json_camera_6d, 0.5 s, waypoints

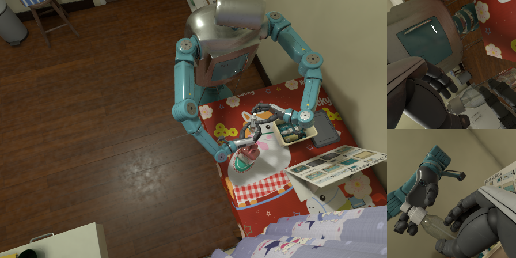R 297 -18 1218, 41 -85 33, 89 30 -35, 25, tips 15 26 124, 21 66 125, 4 66 125. L 301 -57 1179, -91 33 26, 13 81 -57, 41, tips 15 -19 124, 22 -75 125, 4 -74 125. Base. Camera 2061, 3 -38 -93
{"right": {"position": [0.297, -0.018, 1.218], "rotation": [-0.202, -0.436, -0.877, 0.888, 0.297, -0.352], "gripper": 0.025, "thumb": [0.015, 0.026, 0.124], "index": [0.021, 0.066, 0.125], "middle": [0.004, 0.066, 0.125]}, "left": {"position": [0.301, -0.057, 1.179], "rotation": [0.399, 0.489, 0.776, 0.126, 0.809, -0.574], "gripper": 0.041, "thumb": [0.015, -0.019, 0.124], "index": [0.022, -0.075, 0.125], "middle": [0.004, -0.074, 0.125]}, "base": [0.000, 0.000, 0.000]}

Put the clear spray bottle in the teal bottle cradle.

{"right": {"position": [0.297, -0.019, 1.219], "rotation": [-0.260, -0.470, -0.843, 0.699, 0.511, -0.500], "gripper": 0.010, "thumb": [0.016, 0.044, 0.119], "index": [0.020, 0.053, 0.121], "middle": [0.004, 0.060, 0.123]}, "left": {"position": [0.301, -0.059, 1.180], "rotation": [0.340, 0.414, 0.844, 0.496, 0.684, -0.535], "gripper": 0.041, "thumb": [0.015, -0.019, 0.124], "index": [0.021, -0.075, 0.125], "middle": [0.004, -0.075, 0.125]}, "base": [0.000, 0.000, 0.000]}
